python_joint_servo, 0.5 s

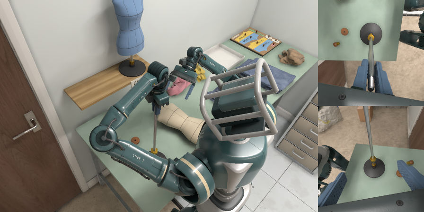R joints 67 41 -38 106 -63 91 -44, 391 -88 408, -20 74 -64, 94 33 8, 100. L joints 116 31 -76 107 -60 107 -19, 343 92 452, 0 0 -100, -98 22 0, 14. Torso joints 462. Base. Camera -131 559 1201, 47 -48 -74, -68 -73 4
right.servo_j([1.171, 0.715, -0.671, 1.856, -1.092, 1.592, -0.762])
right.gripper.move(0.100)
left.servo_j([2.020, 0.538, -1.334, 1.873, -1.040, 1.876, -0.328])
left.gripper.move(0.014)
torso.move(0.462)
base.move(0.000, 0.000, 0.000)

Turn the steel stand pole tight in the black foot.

right.servo_j([1.172, 0.714, -0.672, 1.853, -1.091, 1.594, -0.763])
left.servo_j([2.108, 0.548, -1.448, 1.869, -0.993, 1.809, -1.392])
left.gripper.move(0.000)
